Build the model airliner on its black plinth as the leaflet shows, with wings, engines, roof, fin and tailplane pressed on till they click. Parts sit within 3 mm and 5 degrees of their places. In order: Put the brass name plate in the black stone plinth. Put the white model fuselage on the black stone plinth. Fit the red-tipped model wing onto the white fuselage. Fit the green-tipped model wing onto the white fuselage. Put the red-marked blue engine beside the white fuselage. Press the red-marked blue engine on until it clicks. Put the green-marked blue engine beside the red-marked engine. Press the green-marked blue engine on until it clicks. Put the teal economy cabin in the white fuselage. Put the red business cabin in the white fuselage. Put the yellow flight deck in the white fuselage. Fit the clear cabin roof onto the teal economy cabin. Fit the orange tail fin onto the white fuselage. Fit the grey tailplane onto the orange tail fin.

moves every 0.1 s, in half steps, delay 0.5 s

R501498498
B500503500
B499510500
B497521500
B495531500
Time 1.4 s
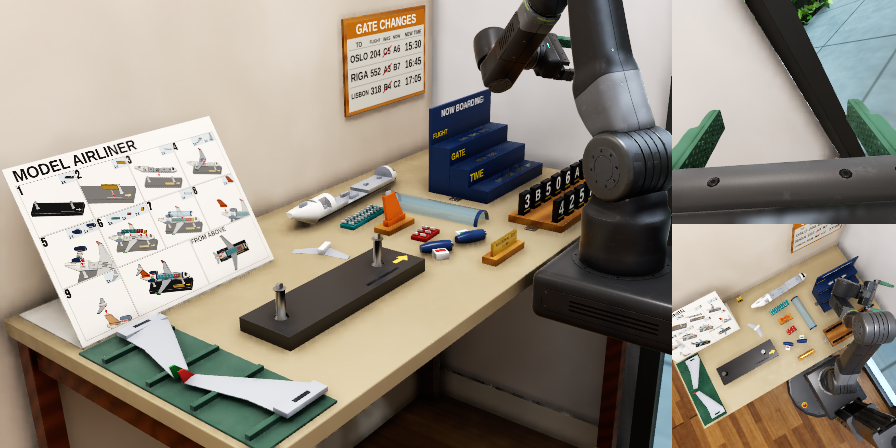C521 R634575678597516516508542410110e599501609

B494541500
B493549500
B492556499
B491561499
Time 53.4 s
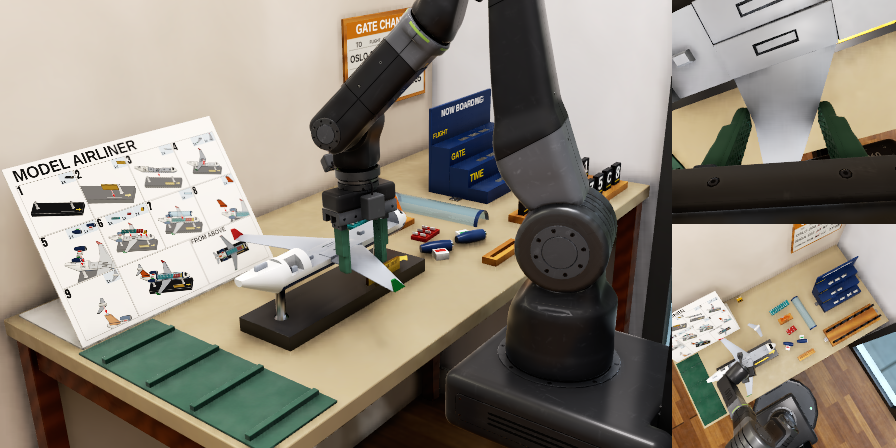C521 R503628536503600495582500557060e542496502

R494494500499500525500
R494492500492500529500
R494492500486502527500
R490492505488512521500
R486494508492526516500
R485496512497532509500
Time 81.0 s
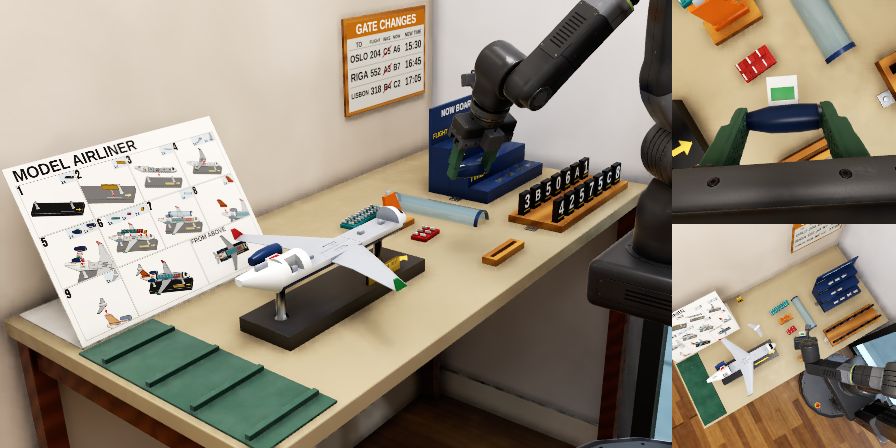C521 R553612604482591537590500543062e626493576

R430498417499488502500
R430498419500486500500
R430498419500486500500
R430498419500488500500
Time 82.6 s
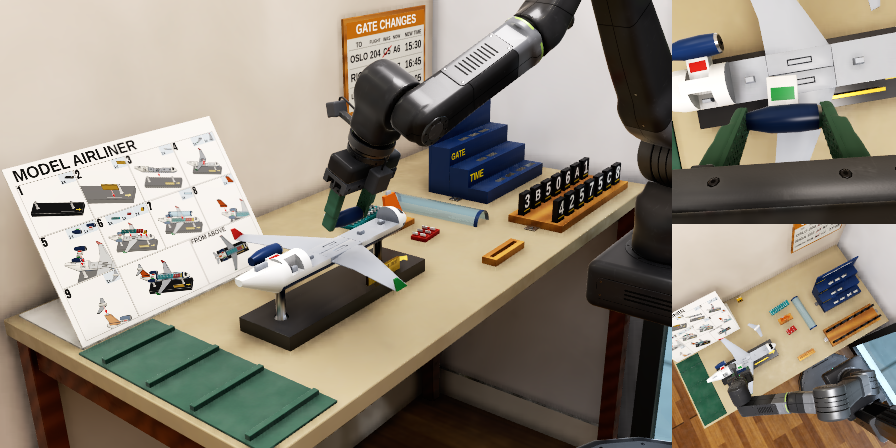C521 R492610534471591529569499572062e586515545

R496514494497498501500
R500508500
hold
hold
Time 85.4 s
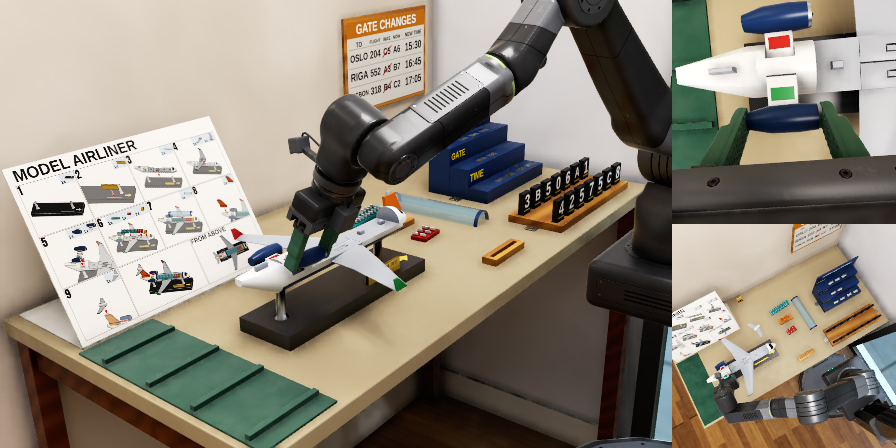C521 R481620522468591525564502577062e576527537

R502496501
hold
hold
hold
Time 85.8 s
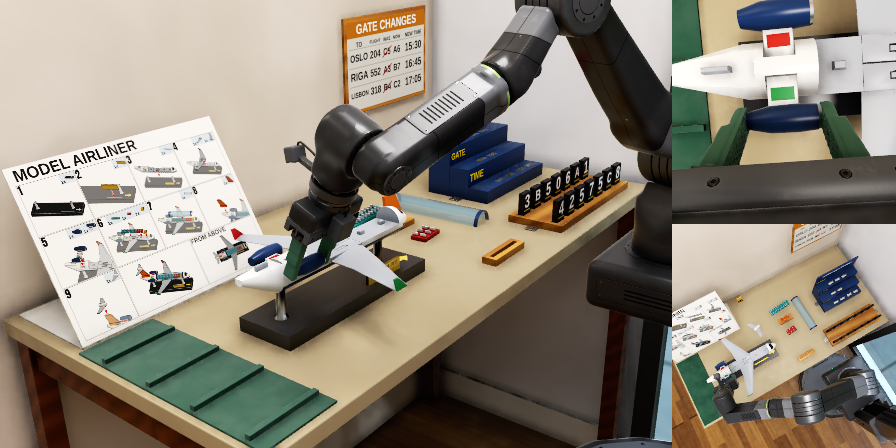C521 R480623522469591526564499577062e575528536

R501498503499500502520
hold
hold
hold
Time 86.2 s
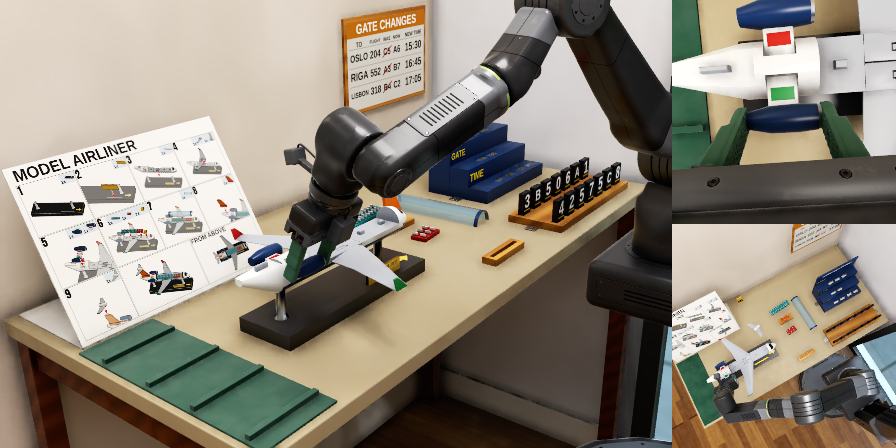C521 R480623522469591526564499577062e575528536

hold
hold
R502494501
R502484501
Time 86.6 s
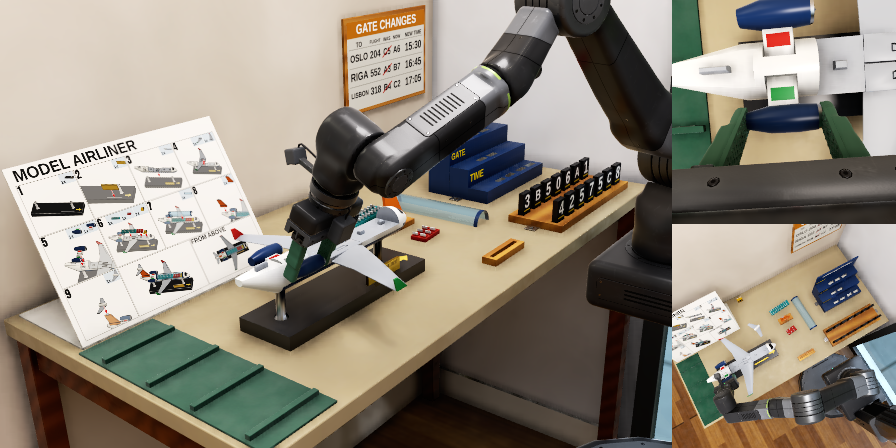C521 R480623522469591526564500577081e575528536

R504470501499500497500
R504460506498500495500
R505464515493500491500
R506480524485500484500
R509494533480502478500
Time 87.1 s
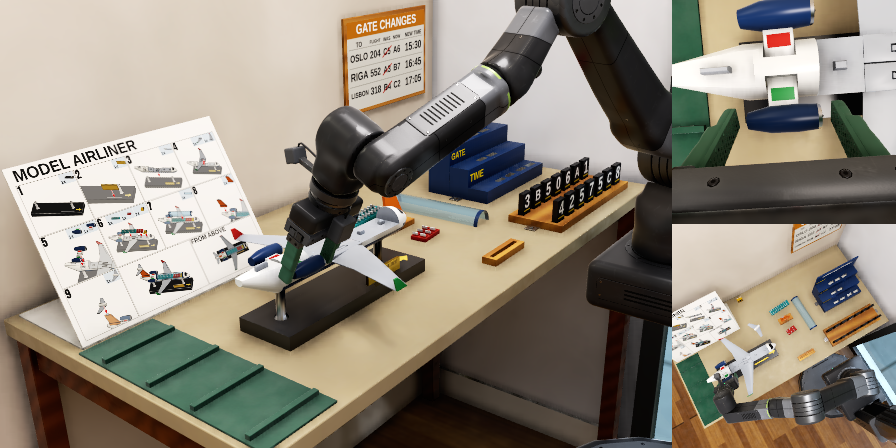C521 R480622522469591526564500577082e576528536

R510500538478502473500
R512500536478500473500
R511502534479500475500
R509508527484500479500
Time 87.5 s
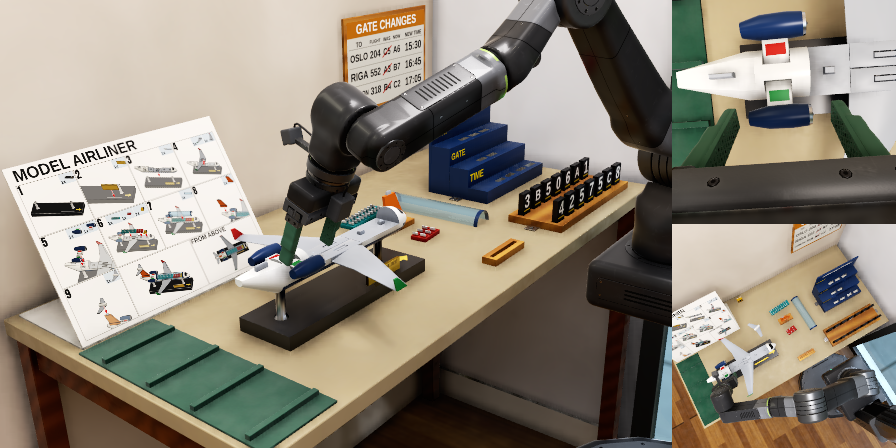C521 R481616524475595521564500577082e576525540

R506518517490500488500
R504520508494500493500
R503516503
R502512501
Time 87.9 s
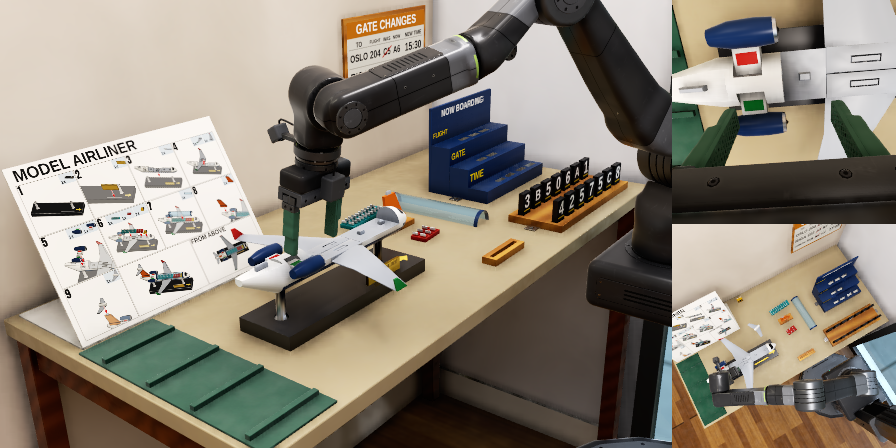C521 R483616532494600505564500576082e572526547

R504510501
R502510501
R502510501
R502512501
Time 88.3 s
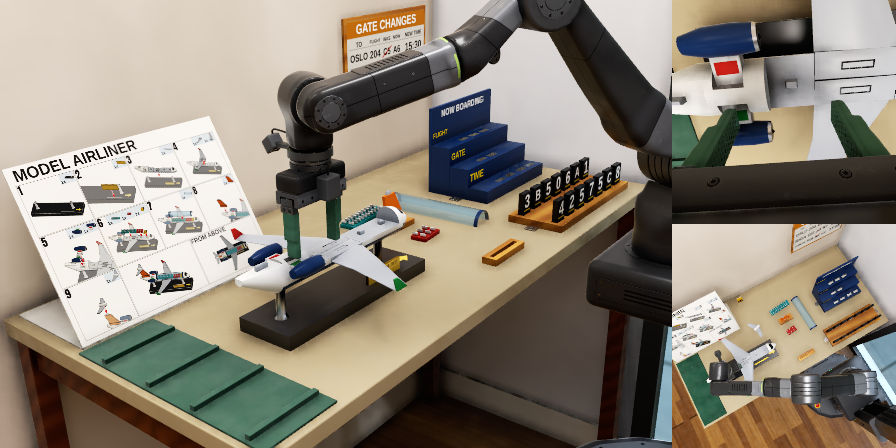C521 R483620534500600500564500577082e569528549

R502518501
R502522501
R504526501
R504526501
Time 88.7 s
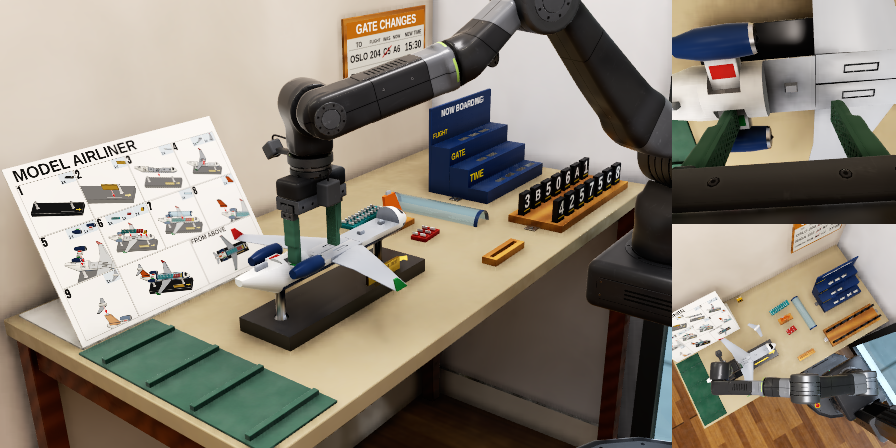C521 R483622534500600500564501577082e569528549

hold
R501520503
R501512503
R501506503
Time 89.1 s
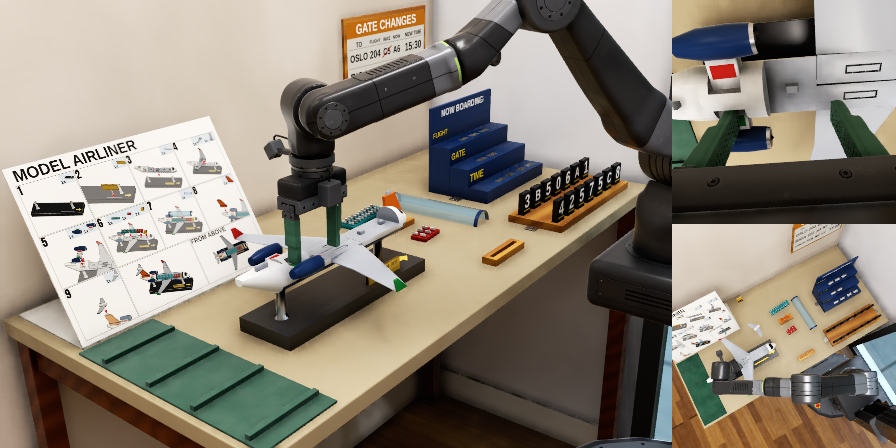C521 R484622534498600498564503577081e569528549

R502502501
R502500501
hold
hold
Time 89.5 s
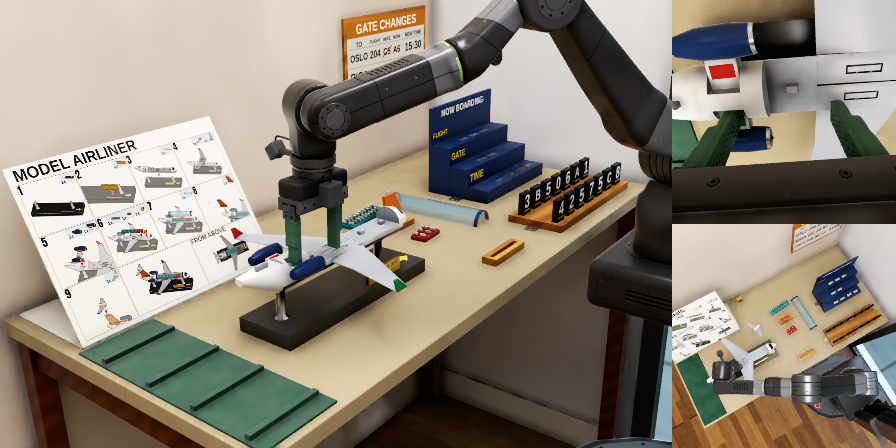C521 R484622534498600498564503577081e569528550

hold
R502490501502500501472
R503478503
R504462506500506500500
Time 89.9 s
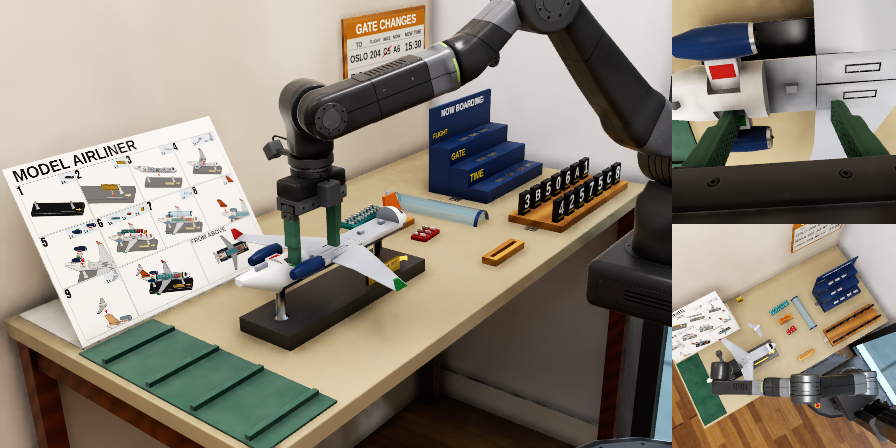C521 R483622534500600499564501577082e569528549

R505454515500514500500
R507464528502532501500
R508480541503548503500
R510500553505562504500
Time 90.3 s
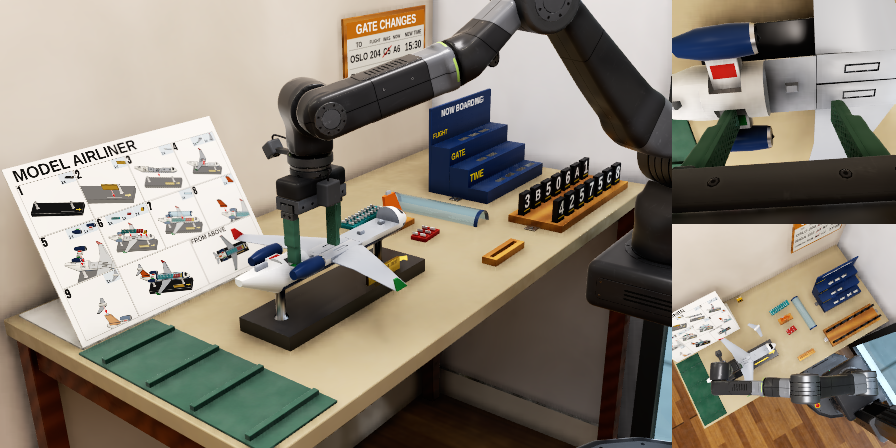C521 R483620534499600500564500577074e569528549

R511508562508570503500
R515514565508574501500
R515514565506574502500
R515512565506574502500
